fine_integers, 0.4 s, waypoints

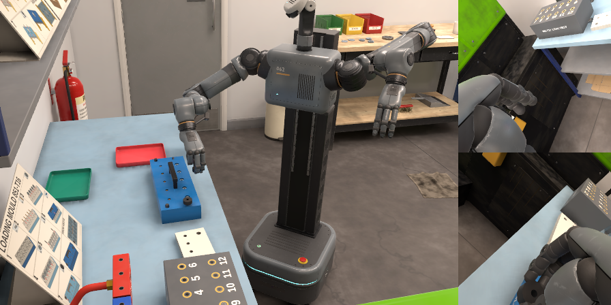R 632 -177 121, 2 0 -100, 67 74 1, 24, tips 17 25 124, 25 65 125, 6 66 124, -14 43 56. L 424 405 330, -1 0 -100, -100 -7 1, 96, tips 17 13 122, 29 -106 123, 6 -107 125, -18 -107 121. Base. Camera 1854 580 928, -79 -41 -46, -46 89 1
63186,-17688,12143,11183,29200,141,2426,1747,2489,12369,2515,6511,12484,560,6619,12421,-1358,4301,5622,42432,40455,33027,22966,-21353,-65,9600,1693,1267,12195,2906,-10599,12348,560,-10691,12459,-1799,-10701,12100,0,0,0

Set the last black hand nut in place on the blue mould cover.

55221,-31443,10421,9963,29703,5,949,1809,3496,12165,2523,5989,12362,560,6194,12268,-1350,4310,5624,42409,40444,33034,22977,-21357,-68,9600,1693,1267,12195,2906,-10599,12349,560,-10690,12459,-1799,-10701,12099,29,0,0
